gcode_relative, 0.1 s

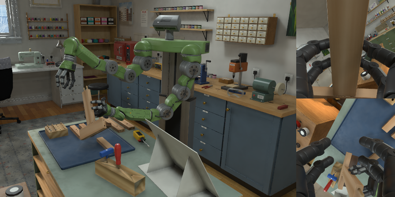R 724 -292 372, 35 8 -94, -91 -23 -35, 45, tips 18 -31 147, 18 30 147, -18 30 147, -18 -30 147. L 701 -110 270, 92 -10 38, 14 -83 -54, 42, tips 17 30 145, 18 -29 144, -18 -29 144, -18 30 145. Base. Camera 1688 1002 747, -78 -56 -28, -58 81 2

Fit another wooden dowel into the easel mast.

T1 G91 G1 X-1.0 Y6.7 Z-14.5 A3.4 B1.7 C-8.5 S52.4
T2 G91 G1 X-8.9 Y20.8 Z7.9 A1.2 B-4.3 C-1.5 S27.6
